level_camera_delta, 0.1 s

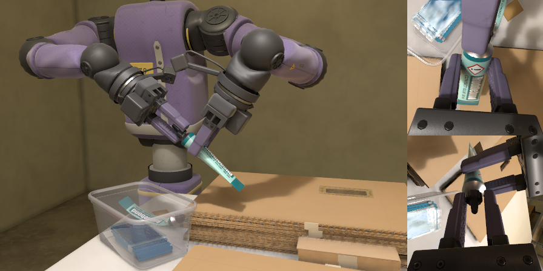R -44 100 639, 74 62 -26, 49 -76 -43, 18. L -8 125 627, -53 83 19, 34 0 94, 28. Camera 284, 0 17 99, 100 2 0

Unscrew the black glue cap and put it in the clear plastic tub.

R500500500462469514497 L500500500500500500498
